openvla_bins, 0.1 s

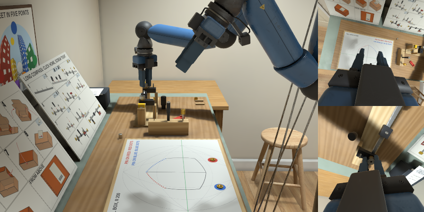R -58 -96 1397, 1 95 32, -82 19 -54, 21. L 57 -102 783, -58 76 28, 3 -32 95, 40. Base. Camera 475, -1 -95 -32

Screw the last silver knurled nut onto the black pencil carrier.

128 128 128 128 170 142 1 128 128 128 128 128 128 108 128 128 128
